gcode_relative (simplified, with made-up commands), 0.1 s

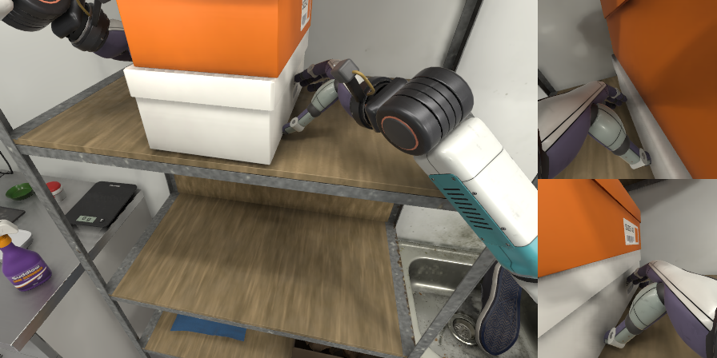R 581 -81 514, 46 67 -59, 88 -28 37, 93, tips 15 -11 122, 22 98 121, 4 105 123, -13 106 120, -28 101 98. L 638 126 521, -9 -51 -86, -96 26 -6, 93, tips 16 11 122, 22 -101 119, 4 -105 123, -12 -106 119, -28 -102 98. Camera 114 -5 719, 78 -5 -62, -6 -100 0

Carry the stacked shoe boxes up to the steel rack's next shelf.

T1 G91 G1 X0.9 Y0.8 Z-0.5 A0.0 B0.0 C0.1 S83.1
T2 G91 G1 X0.5 Y1.0 Z-0.3 A0.1 B0.0 C0.0 S84.6
T2 M100 (index) -1.1 1.0 0.5
